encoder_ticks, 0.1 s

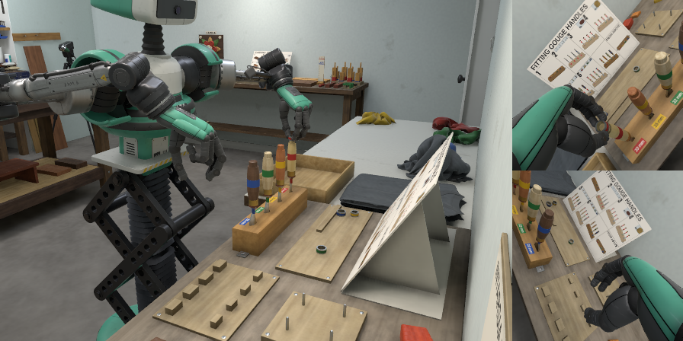R joints 66 95 -49 109 109 -65 -21, 437 -384 255, 0 0 -100, 82 57 0, 34, tips 15 22 125, 24 71 126, 6 71 126, -10 41 66, -21 39 59. L joints 85 48 -69 125 63 -82 54, 449 69 230, -1 -1 -100, -94 34 1, 13, tips 16 -32 124, 24 -60 125, 6 -59 125, -10 -41 58, -21 -41 52. Torso joints 275. Base. Camera 901 -1038 524, -43 84 -32, 89 45 0
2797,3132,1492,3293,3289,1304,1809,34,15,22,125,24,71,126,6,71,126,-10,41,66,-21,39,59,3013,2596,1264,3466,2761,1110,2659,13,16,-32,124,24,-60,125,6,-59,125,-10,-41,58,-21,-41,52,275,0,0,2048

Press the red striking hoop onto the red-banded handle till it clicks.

2797,3132,1492,3293,3288,1304,1809,34,15,22,125,24,71,126,6,71,126,-10,41,66,-21,39,59,3010,2596,1263,3466,2758,1112,2659,0,16,-36,123,23,-58,125,6,-58,125,-10,-42,57,-21,-41,52,275,0,0,2048
